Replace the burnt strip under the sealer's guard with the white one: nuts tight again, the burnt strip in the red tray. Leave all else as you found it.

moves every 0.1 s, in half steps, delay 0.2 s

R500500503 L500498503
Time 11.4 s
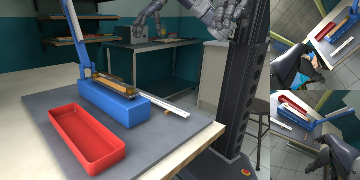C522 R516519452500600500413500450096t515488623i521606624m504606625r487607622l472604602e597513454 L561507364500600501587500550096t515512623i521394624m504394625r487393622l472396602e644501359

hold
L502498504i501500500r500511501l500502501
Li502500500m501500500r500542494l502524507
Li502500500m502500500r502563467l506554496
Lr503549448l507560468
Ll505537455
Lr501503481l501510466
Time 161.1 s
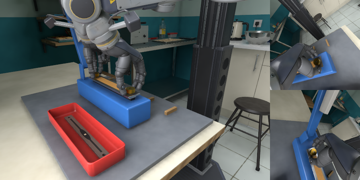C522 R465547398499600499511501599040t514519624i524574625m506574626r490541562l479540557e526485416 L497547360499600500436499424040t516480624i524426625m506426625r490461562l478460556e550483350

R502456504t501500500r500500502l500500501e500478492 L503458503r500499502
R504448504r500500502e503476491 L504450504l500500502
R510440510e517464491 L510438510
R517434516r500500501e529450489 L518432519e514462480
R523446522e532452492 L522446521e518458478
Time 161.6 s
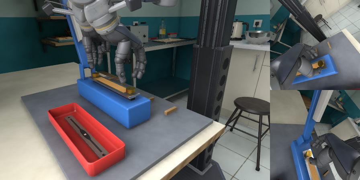C522 R465535399499600499511501599040t515519624i523574625m506574626r490541565l479539559e529479414 L498535361499600500436499424040t515481624i524426625m506426625r490460566l478460559e553479347

R522468521e525464496 L523468519l501501501e516466483
R513486515e513480498 L515486514
hold
hold
hold
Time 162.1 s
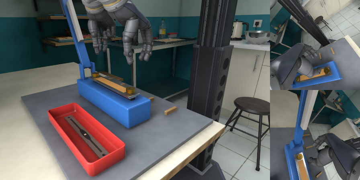C522 R470527403499600499511501599040t515519624i523574625m506574626r490541565l479539559e536471413 L502527364499600499436499424040t515481624i524426625m506426625r490460566l479461560e557472343

hold
hold
L504496504
L504496504
hold
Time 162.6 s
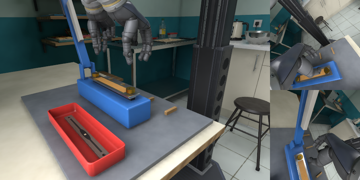C522 R470527403499600499511501599040t515519624i523574625m506574626r490541565l479539559e536471413 L502527364499600500436499424040t515481624i524426625m506426625r490460566l479461560e557472343

hold
hold
hold
hold
hold
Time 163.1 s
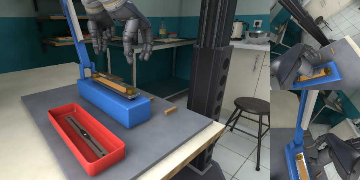C522 R469527403499600499511501599040t515519624i523574625m506574626r490541565l479539559e536471413 L502527364499600500436499424040t515481624i524426625m506426625r490460566l479461560e557472342

hold
hold
hold
hold
hold
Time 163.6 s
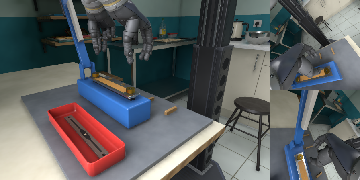C522 R470527403499600499511501599040t515519624i523574625m506574626r490541565l479539559e536471413 L502527364499600500436499424040t515481624i524426625m506426625r490460566l479461560e557472342

done
